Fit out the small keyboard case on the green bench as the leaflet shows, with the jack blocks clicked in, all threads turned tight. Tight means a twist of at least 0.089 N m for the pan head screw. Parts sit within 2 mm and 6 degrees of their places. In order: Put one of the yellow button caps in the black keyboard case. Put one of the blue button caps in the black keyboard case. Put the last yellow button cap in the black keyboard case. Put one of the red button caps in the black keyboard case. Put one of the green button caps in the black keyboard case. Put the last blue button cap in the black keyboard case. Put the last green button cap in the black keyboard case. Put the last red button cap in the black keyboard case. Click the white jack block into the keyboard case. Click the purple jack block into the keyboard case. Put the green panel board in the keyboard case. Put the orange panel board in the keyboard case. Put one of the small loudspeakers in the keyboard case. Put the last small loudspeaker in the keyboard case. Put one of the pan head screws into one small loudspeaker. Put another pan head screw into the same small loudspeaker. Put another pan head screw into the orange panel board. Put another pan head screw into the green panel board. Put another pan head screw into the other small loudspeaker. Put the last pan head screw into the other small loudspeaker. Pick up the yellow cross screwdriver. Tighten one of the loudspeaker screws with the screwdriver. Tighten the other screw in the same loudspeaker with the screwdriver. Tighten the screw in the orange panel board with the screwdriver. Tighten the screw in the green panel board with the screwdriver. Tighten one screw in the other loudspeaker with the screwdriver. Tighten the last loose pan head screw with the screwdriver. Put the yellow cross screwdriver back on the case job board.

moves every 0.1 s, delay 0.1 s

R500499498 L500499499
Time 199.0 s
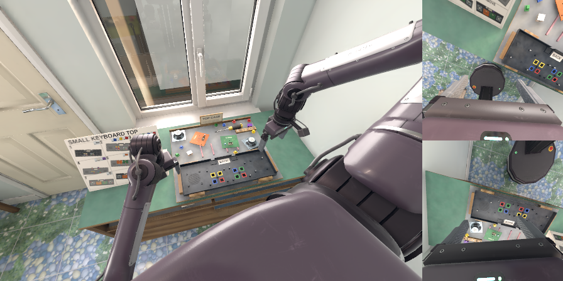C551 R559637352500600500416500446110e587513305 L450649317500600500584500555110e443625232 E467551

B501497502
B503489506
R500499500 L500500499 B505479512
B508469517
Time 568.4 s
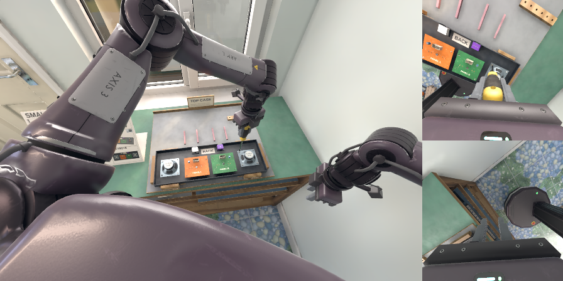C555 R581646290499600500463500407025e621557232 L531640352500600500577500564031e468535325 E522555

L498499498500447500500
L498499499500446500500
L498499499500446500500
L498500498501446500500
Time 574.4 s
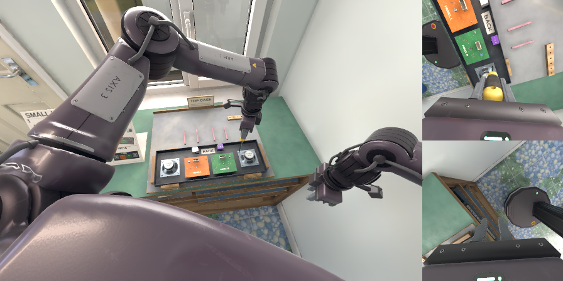C555 R581646290500600501463500407025e622557232 L531640352500600500507500600031e466541327 E522555

L498499497500446500500
L499499498500447500500
L499499499500447500500e503508500
L499499498500446500500e502505500
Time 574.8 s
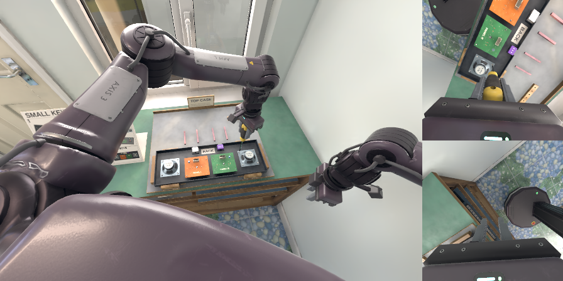C555 R581646290500600501463500407025e622557232 L530640352500600500432500573031e464546328 E522555

L500499498500446500500e504501499
L499499499500446500500e504500499
L499499499500446500500e504502499
L499499499500447500500e504502499
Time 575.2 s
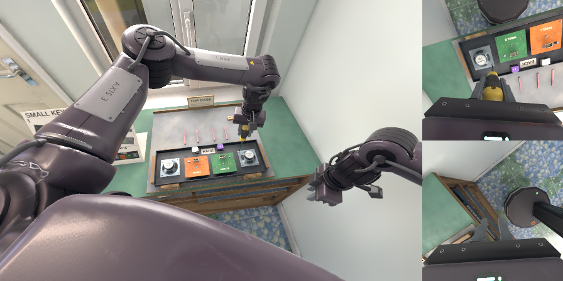C555 R581646290500600501463500407025e622557232 L531640352500600500400500500031e464546328 E522555

L500499499500447500500e504501499
L500499499500446499500e504501499
L499500499500446500500e504502499
L499499500500447500500e504503499
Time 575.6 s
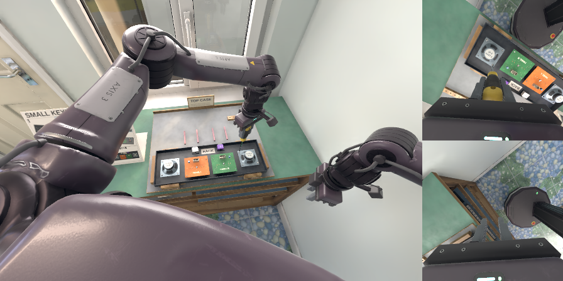C555 R581646290500600500463500407025e622557232 L531640352500600500432500427031e465546328 E522555

L500499500500446500500e504501499
L499499500500446500500e504502499
L499499500500446500500e504501499
L498499500500447500500e504502499
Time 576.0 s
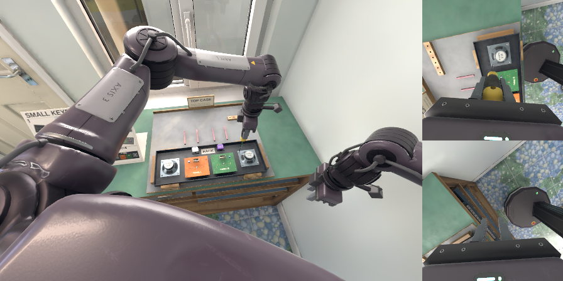C555 R581646290500600501463500407025e622557232 L531640352500600500507500400031e465547328 E522555

L498499500500450500500e501503500
L498503499500469499500
L498506499500493500500
L499504499500523500500
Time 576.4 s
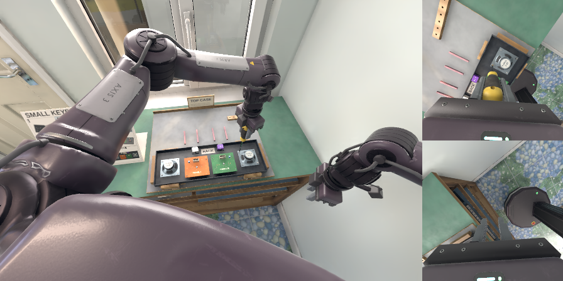C555 R581646290500600501463500407025e622557232 L532641352500600500550500413031e465548328 E522555

L499503498501546500500e507490497
L499502498501556500500
L498502499500558500500
L498502499500559500500
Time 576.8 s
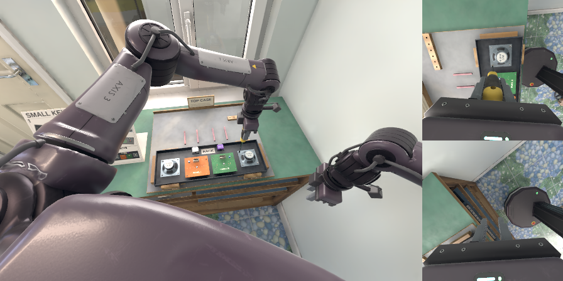C555 R581646291500600501463500407025e622558232 L532642352500600500476500403031e467543327 E522555

L498502498501559500500
L498502498501559500500
L497502499500559500500e504494497
L497502500500559500500e501499499
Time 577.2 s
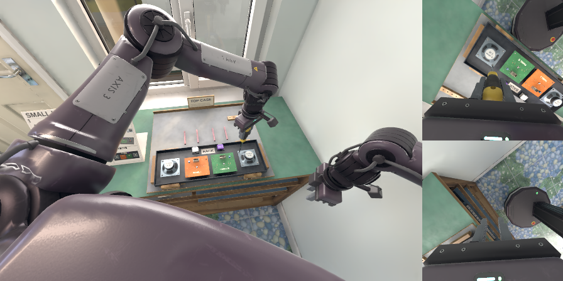C555 R581646291500600501463500407025e622558233 L531642352500600500410500457031e469538326 E522555

L497502500500559500500e501502500
L497502500501559500500e501502500
L497502500501559500500e501502500
L497502500501558500500e502502500
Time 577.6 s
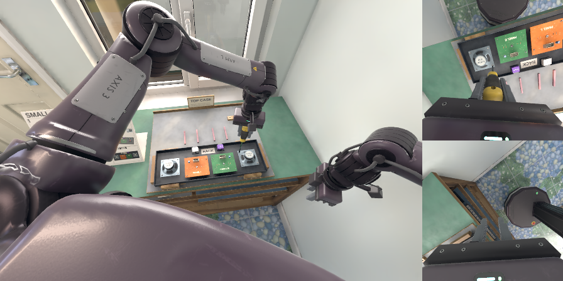C555 R581646291500600501463500407025e622558232 L531642352500600500409500542031e468538326 E522555

L498502501500558500500e501503500
L498502501500559500500e501504500
L498502501501559500500e502500499
L498502501501559499500e504500499
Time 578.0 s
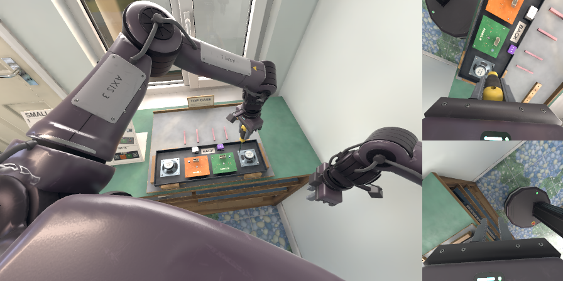C555 R581646291500600501463500407025e622557232 L531642352500600500474500597031e468537325 E522555

L499502501501559499500e503503500
L499502501501558500500e501506501
L499502501501558500500e503503500
L499502500500559500500
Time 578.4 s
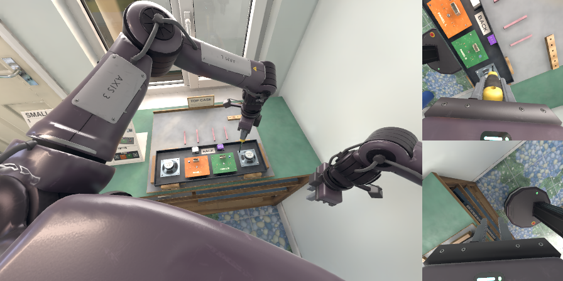C555 R581646291500600501463500407025e622558232 L531642352500600500558500582031e469537325 E522555

L499502500500555500500
L499502499501534500500
L499502499501513500500
hold
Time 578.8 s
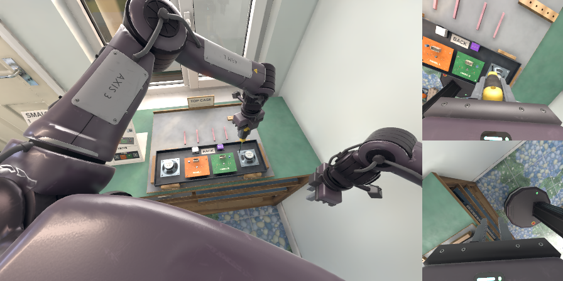C555 R581646291500600501463500407025e622558233 L531642353500600500590500543031e471534324 E522555

hold
L498501500500499499500
L498499500500496499500
L499493499501496500500
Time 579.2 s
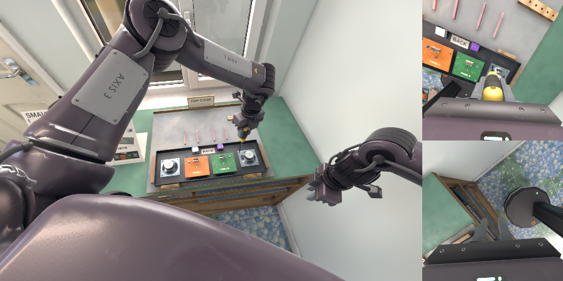C555 R581646290500600500463500407025e622558232 L531642353500600499589500546031e470534324 E522555

L499486499501496500500
L500481497500488500500
L502481496500476500500
L504484495500463500500
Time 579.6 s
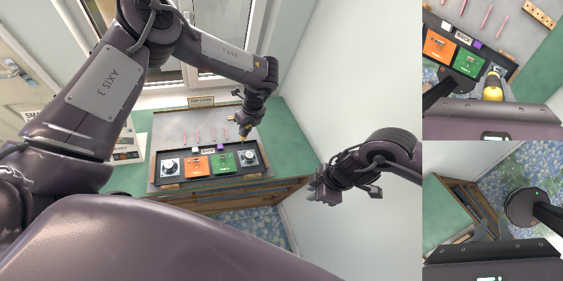C555 R581646290500600501463500407025e622558232 L531636352500600500581500558031e469532323 E522555

L506488494500454499500
L506491494500450499500
L506492493500449500500
L507493493500448500500
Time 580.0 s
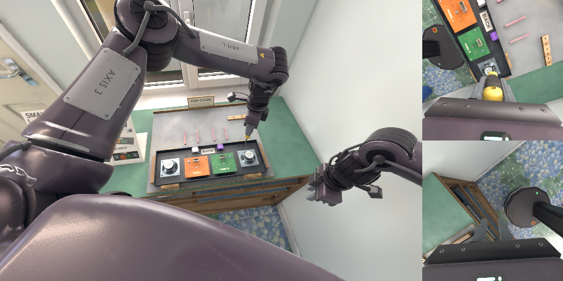C555 R581646290500600500463500407025e622558232 L535631349500600500515500599031e468535325 E522555

L507495493500448500500
L506496493500448500500e508505498
L506497493500449500500e509499496
L507497493500448499500e509501497
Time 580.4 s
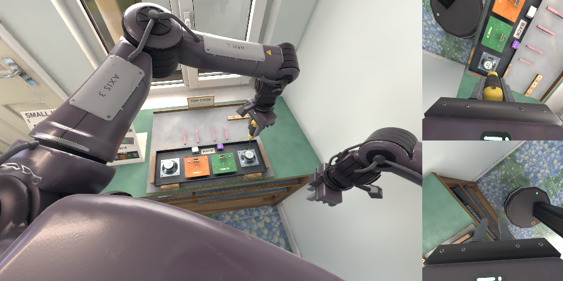C555 R581646290500600500463500407025e622557232 L538629347500600500441500581031e470537324 E522555

L507497493500448499500e509501497
L506498493500448500500e510500496
L506499493500448500500e510502496
L506500493500448500500e510502496
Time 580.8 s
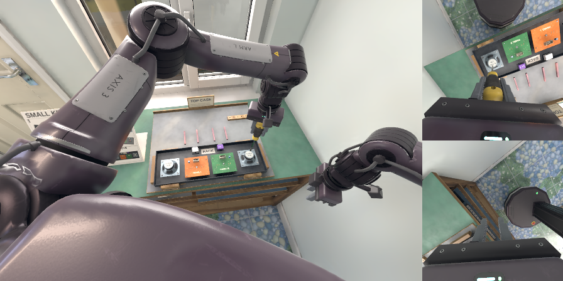C555 R581646290500600501463500407025e621557232 L542629344500600500401500514031e473537323 E522555

L506500493500448500500e509501496
L507500493500448500500e510503496
L507501493500448499500e511503496
L506502493500448499500e509505497
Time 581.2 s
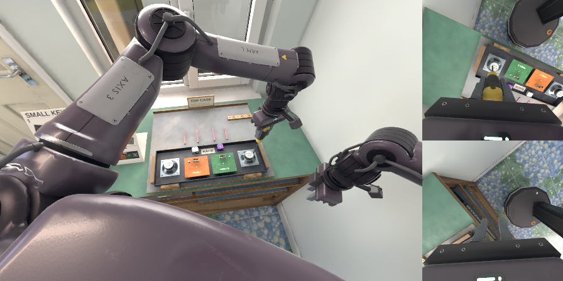C555 R581646290500600501463500407025e621557232 L545629341500600500420500440031e476538322 E522555

L506503493500448500500e511506496
L506504493500448500500e511506496
L506505494500448500500e510506496
L506507494500452500500e509507496
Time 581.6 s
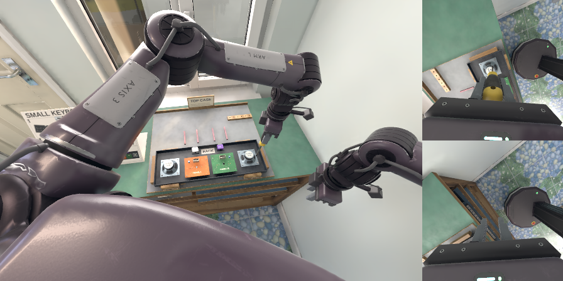C555 R581646290500600501463500407025e621558232 L549632339500600500486500401031e479540321 E522555

L505508494500458500500e510509496
L504508495500466499500e507510498
L502509496500473499500e506513499
L500509498500482500500
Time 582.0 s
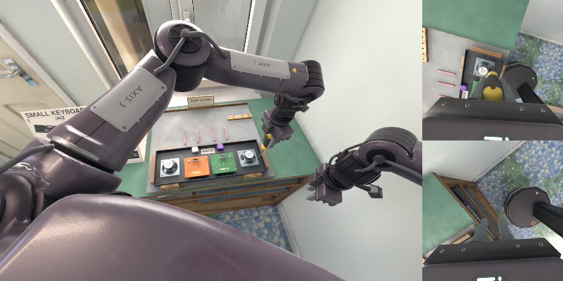C555 R581646290500600501463500407025e621557232 L551636337500600500539500408031e482544320 E522555

L499508498500491500500
L499505498500496500500
hold
hold
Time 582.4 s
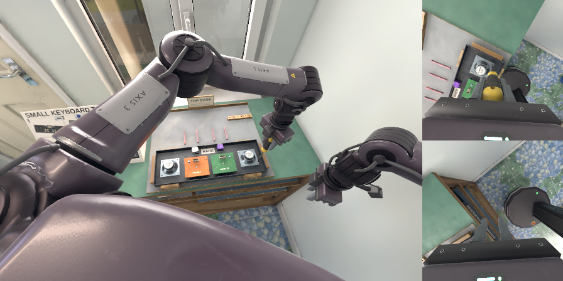C555 R581646290500600501463500407025e621557232 L552638337500600500548500412031e482546320 E522555

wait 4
L498501499
L498504499
L498505499
L498504499500501499500
